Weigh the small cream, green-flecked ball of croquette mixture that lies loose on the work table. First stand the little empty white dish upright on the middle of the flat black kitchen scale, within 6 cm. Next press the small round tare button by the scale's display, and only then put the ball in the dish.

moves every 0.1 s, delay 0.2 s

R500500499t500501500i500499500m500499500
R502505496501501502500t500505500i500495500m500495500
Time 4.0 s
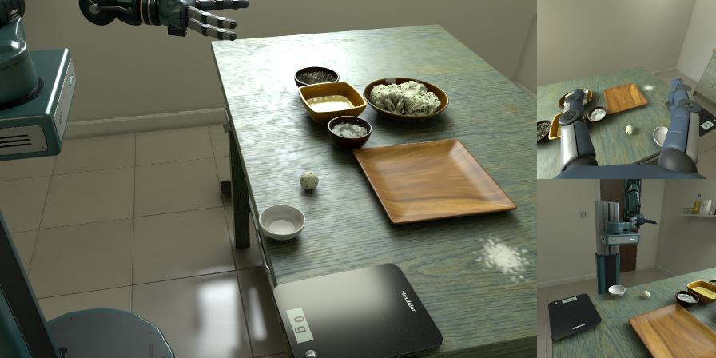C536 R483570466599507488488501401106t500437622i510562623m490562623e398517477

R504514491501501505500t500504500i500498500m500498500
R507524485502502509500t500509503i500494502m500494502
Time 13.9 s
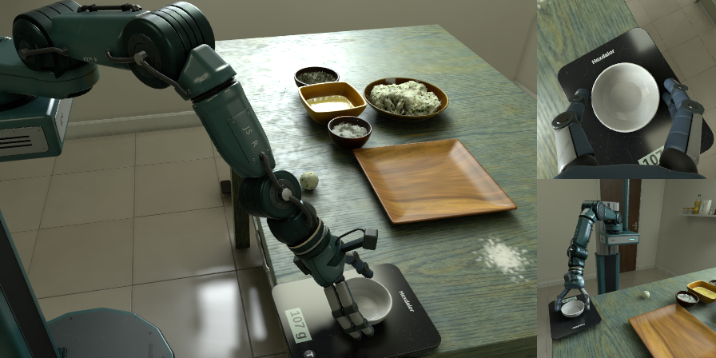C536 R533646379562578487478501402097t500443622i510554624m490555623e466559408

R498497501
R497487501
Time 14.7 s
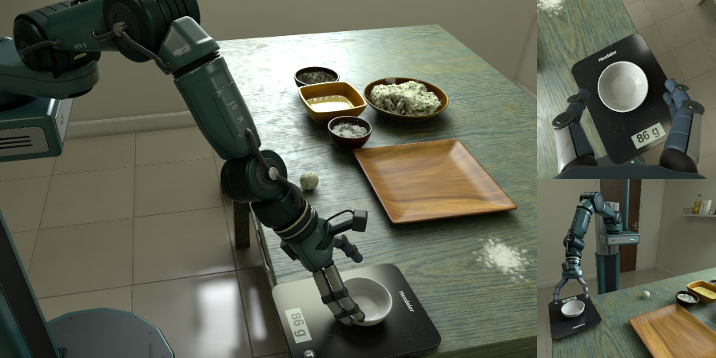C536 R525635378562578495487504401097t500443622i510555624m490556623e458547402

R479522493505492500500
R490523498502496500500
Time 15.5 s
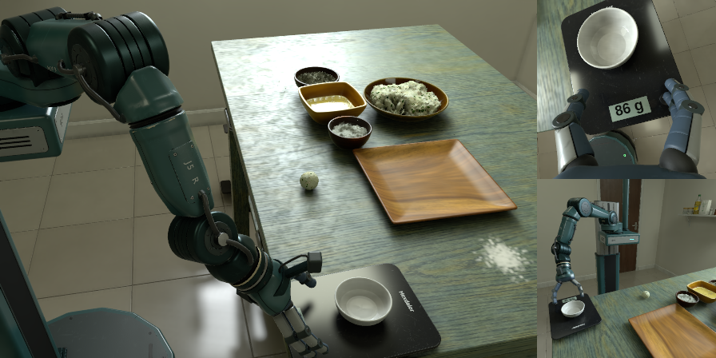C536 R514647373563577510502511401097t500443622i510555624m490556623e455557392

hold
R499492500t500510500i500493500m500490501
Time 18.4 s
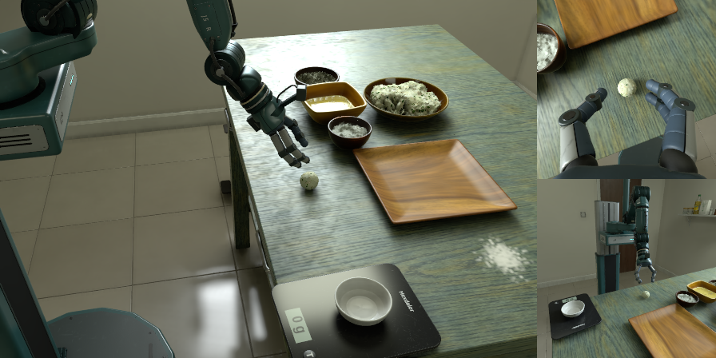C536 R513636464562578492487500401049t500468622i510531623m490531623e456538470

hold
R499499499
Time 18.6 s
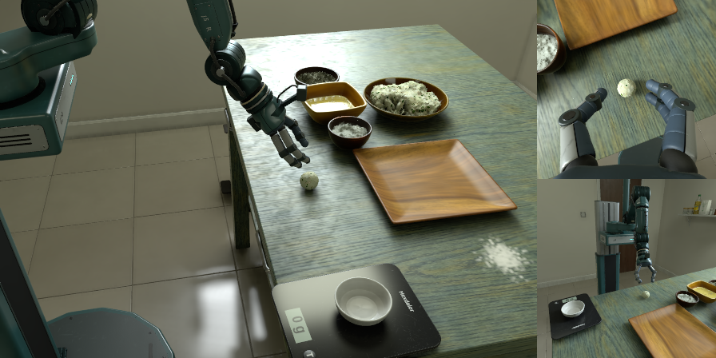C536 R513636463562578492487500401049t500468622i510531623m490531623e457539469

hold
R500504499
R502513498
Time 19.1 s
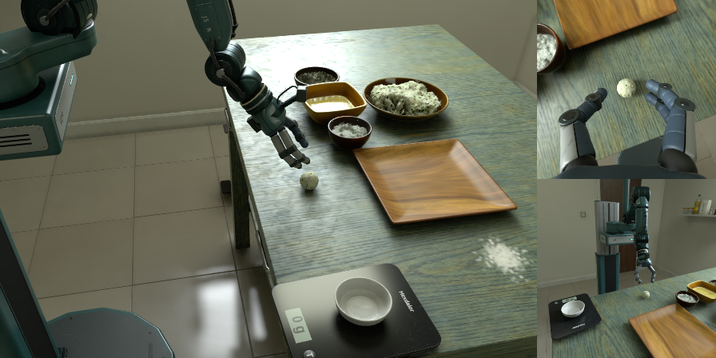C536 R514638463562578492487500401049t500468622i510531623m490531623e458541469

R503523499
R503520499
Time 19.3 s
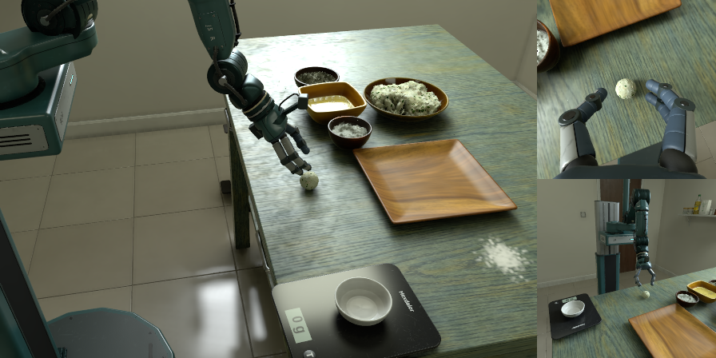C536 R515643463562578492487500401049t500468622i510531623m490531623e461545469

R502516499
R501511498
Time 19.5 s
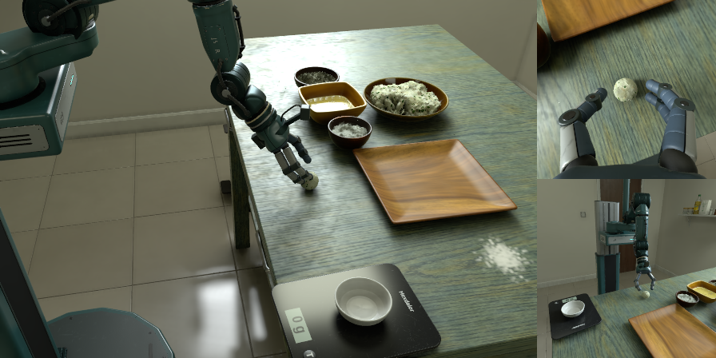C536 R516648463562578492487500401049t500468622i510531623m490531623e463550469

R501506498
R500502499
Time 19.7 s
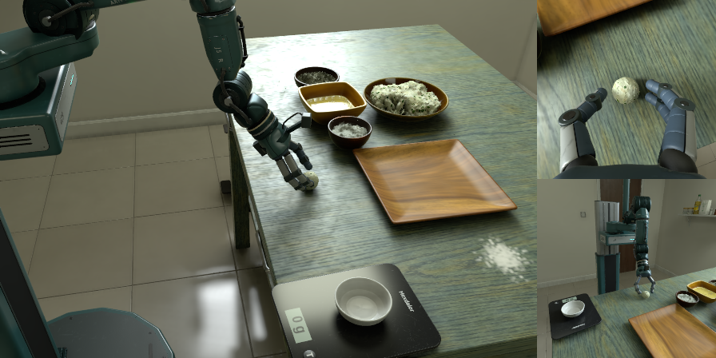C536 R516651463562578492487500401049t500468622i510531623m490531623e464552468

hold
hold
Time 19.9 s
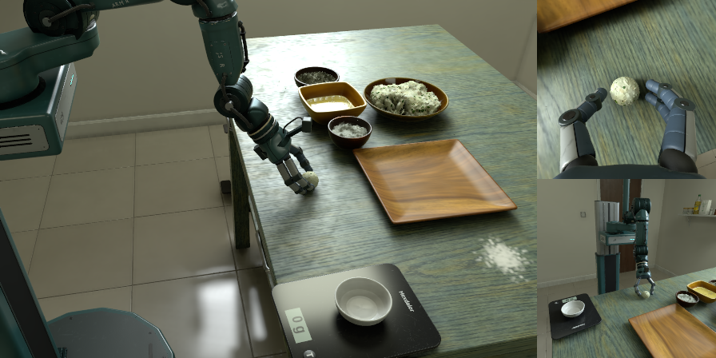C536 R517652463562578492487500401049t500468622i510531623m490531623e465553468

hold
Rt500504500i500496500m500496500
Rt500505500i500495500m500495500
Rt500505500i500495500m500495500
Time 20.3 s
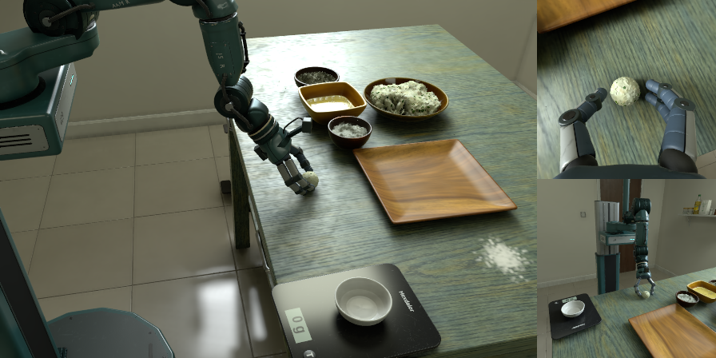C536 R516652463562578492487500401049t500468622i510531623m490531623e464553468

Rt500505500i500495500m500495500
Rt500505500i500495500m500495500
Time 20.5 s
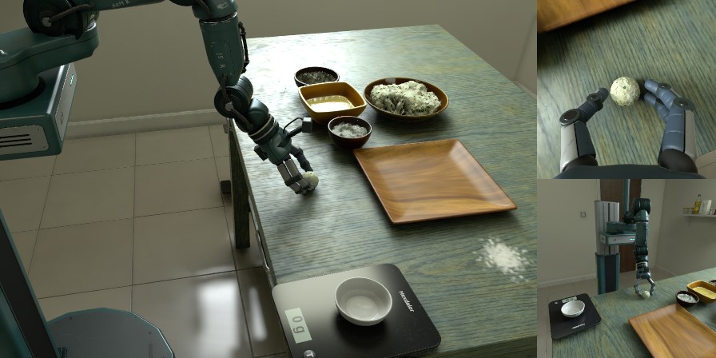C536 R516652463562578492487500401041t500472622i510527623m490528623e464553468

Rt500503499i500497499m500498499
Rt500503499i500497499m500498499
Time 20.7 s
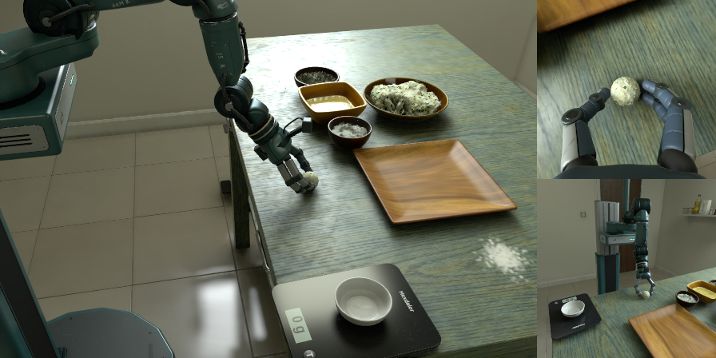C536 R516652463562578492487500401036t500474622i510524623m490525623e464553468

Rm500499500
Rt500502500m500498500
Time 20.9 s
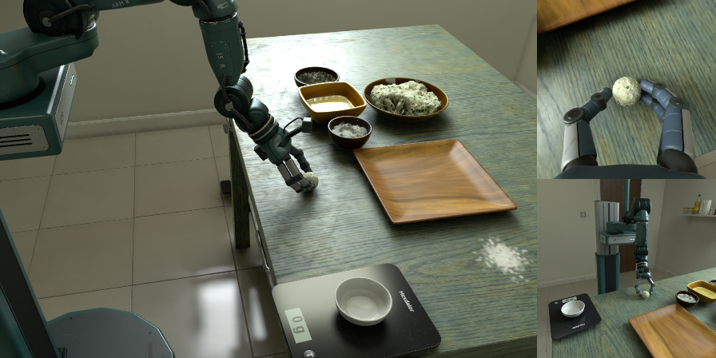C536 R516652463562578492487500401032t500477622i510522623m490523623e464553468

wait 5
R499497499
R499488499
R500477498t500502500i500498500
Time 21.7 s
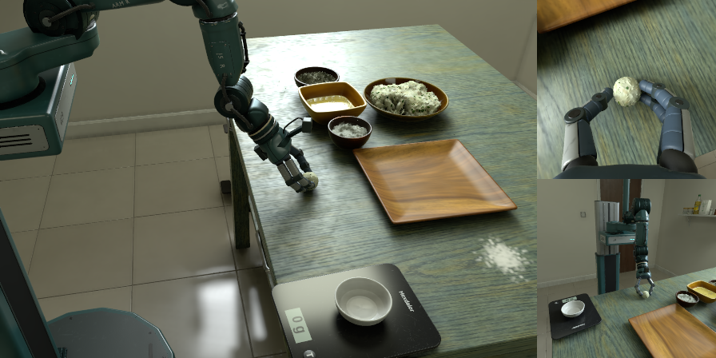C536 R516652463562578492487500401031t500477622i510522623m490523623e464553468

R500466496
R501460491500501501500
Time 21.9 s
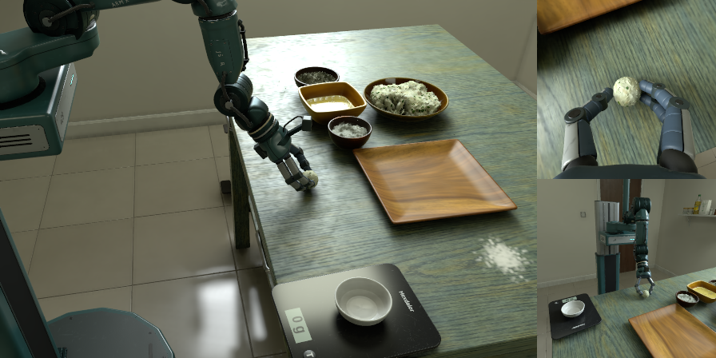C536 R516649463562578492487500401031t500477622i510522623m490523623e463549468

R503462479500503503500m500498500
R507470466500506505500
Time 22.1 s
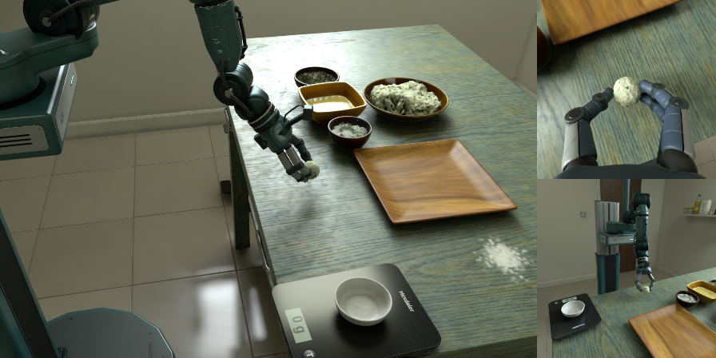C536 R517641462562578492487500401031t500477622i510522623m490523623e459541468

R509483454500507506500
R510495448501508506500
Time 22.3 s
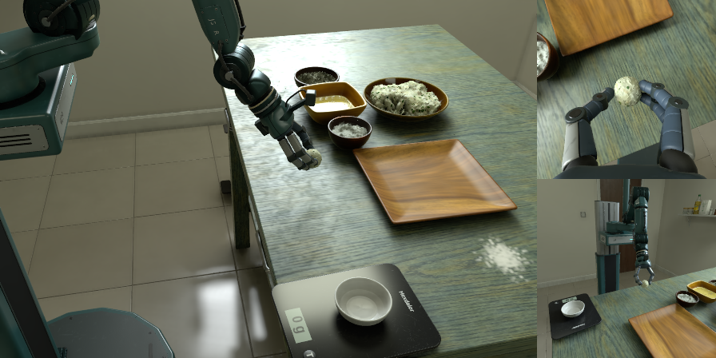C536 R518632454559580489482499402030t500477622i510521623m490523623e457536465

R511501446501508506500
R511502446500508507500
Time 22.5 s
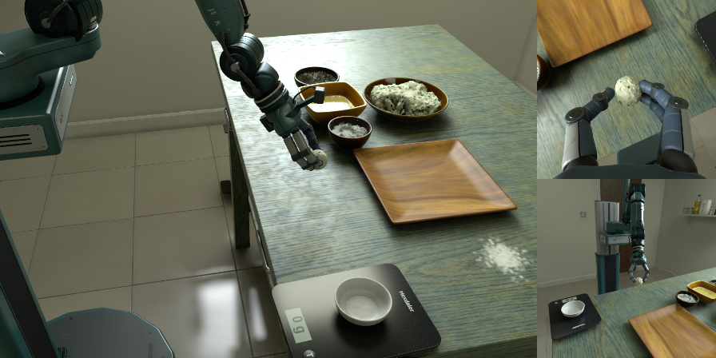C536 R520631443554583486477499403030t500477622i510521623m490522623e458536458

R510502446500508507500t500501500
R508501447500509507500
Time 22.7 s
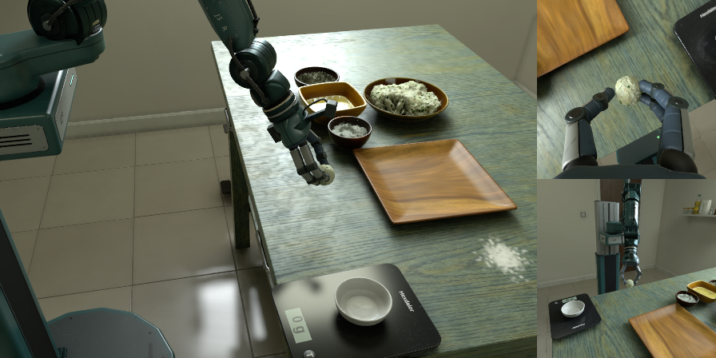C536 R523632432549586484471498404030t500478622i510521623m490522623e460539453

R509502445500509507500
R510503445501508507500
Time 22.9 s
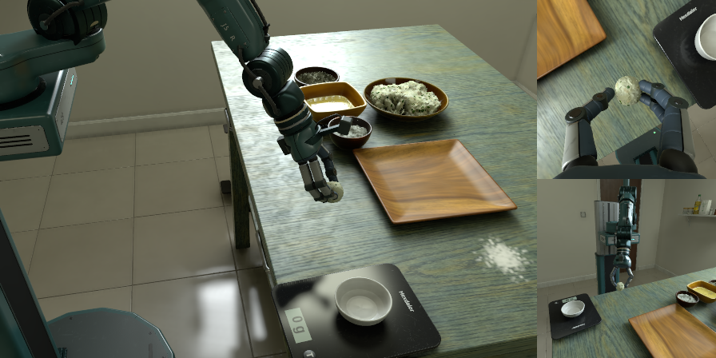C536 R525632420543588481465496406030t500477622i510521623m490522623e461543447

R511502445501508506500
R511502447500508506500
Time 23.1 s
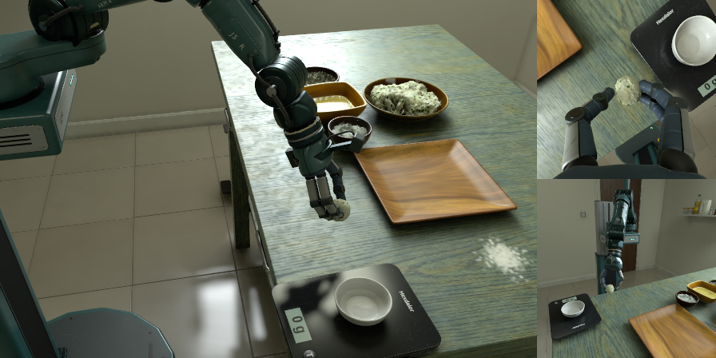C536 R527633409536591479460495409030t500477622i510521623m490522623e464548440

R510502449500508506500
R509501453500507506500
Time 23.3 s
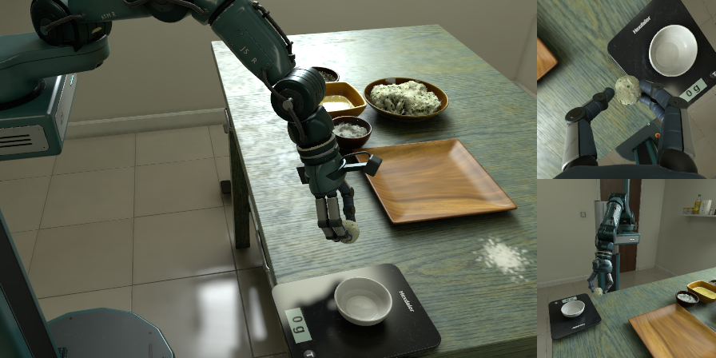C536 R530634397530593477454493411030t500477622i510521623m490522623e467553433

R507500463500506504500
R505500475500504502500
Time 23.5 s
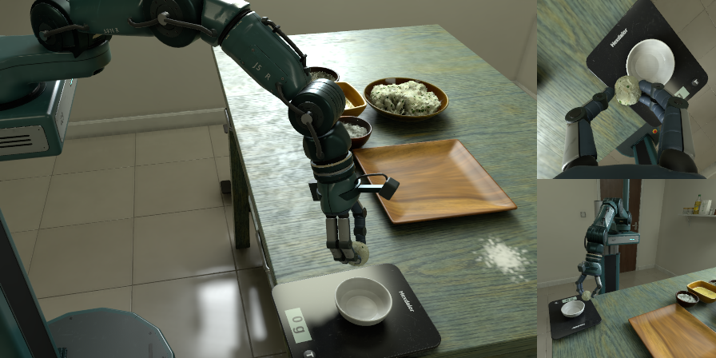C536 R531634389526594476451491413030t500477622i510521623m490522623e470560425

R502499488500502501500
hold
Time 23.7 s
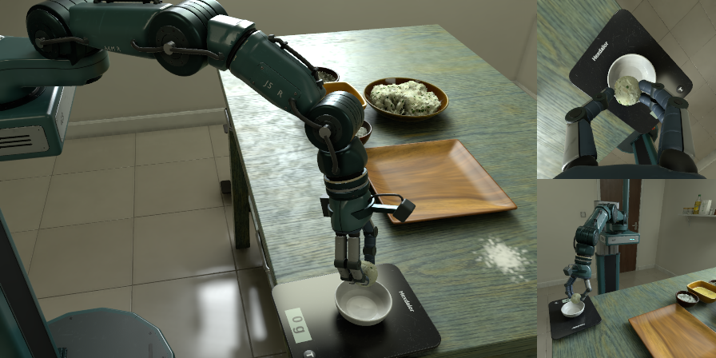C536 R533635381522594475448490415030t500477622i510521623m490522623e471566420

hold
hold
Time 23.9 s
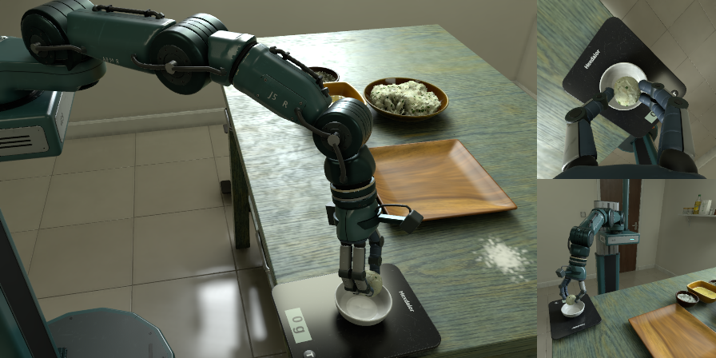C536 R533635379520595475447490416030t500477622i510521623m490522623e471567419

hold
hold
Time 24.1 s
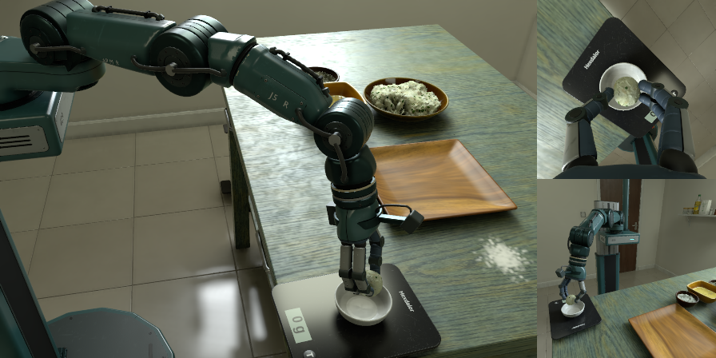C536 R533635380521595475447490416030t500477622i510521623m490522623e471567419

hold
R498499501
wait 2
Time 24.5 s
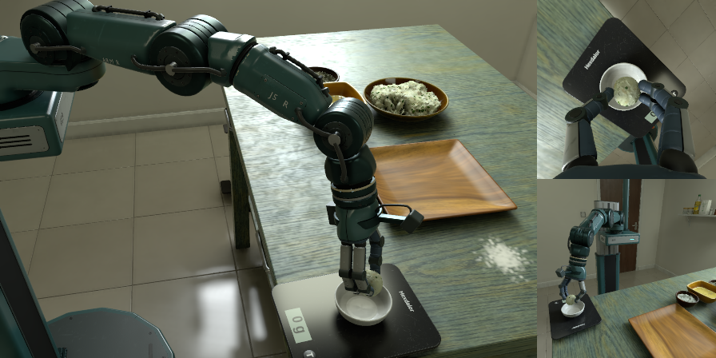C536 R533635379521595475447490416030t500477622i510521623m490522623e471567419

R498507502
R498516502
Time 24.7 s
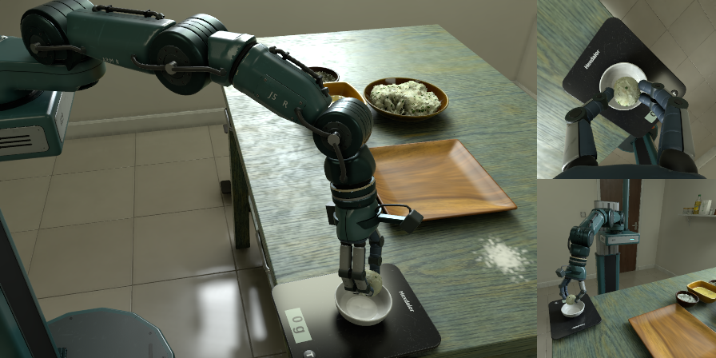C536 R533635380521595475447490416030t500477622i510521623m490522623e471567419

R499519501
R499518500
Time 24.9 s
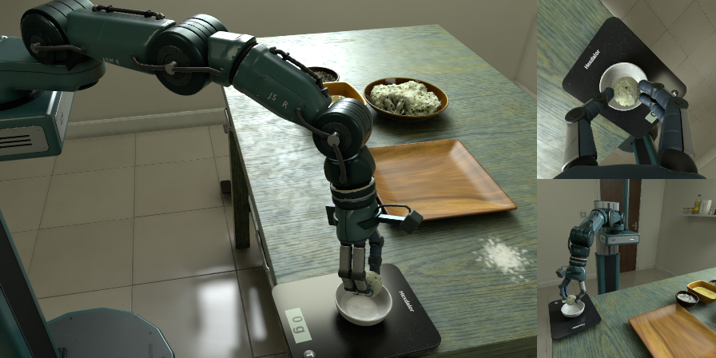C536 R533637380521595475447490416030t500477622i510521623m490522623e471569419

R498514500
R498509500
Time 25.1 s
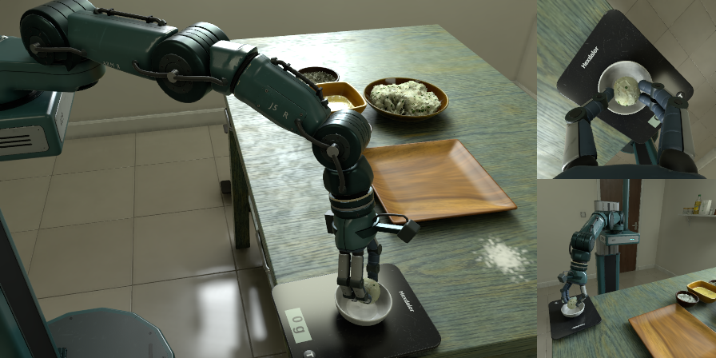C536 R533641380521595475447490416030t500477622i510521623m490522623e471572418

hold
R498500501
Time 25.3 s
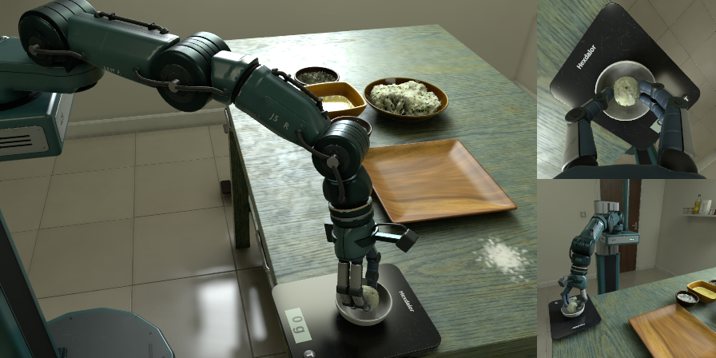C536 R533644380521595475447490416030t500477622i510521623m490522623e471574418

hold
R499499501
